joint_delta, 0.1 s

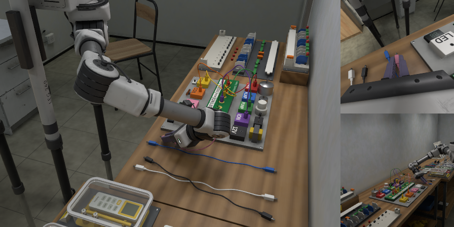R joints 64 93 -118 98 -50 100 -135, 536 -107 24, -78 26 -57, 31 95 0, 11. Torso joints 641. Base. Camera 799 -908 677, -25 80 -55, 95 30 0

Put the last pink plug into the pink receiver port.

R523544545549527498533489 B500500500
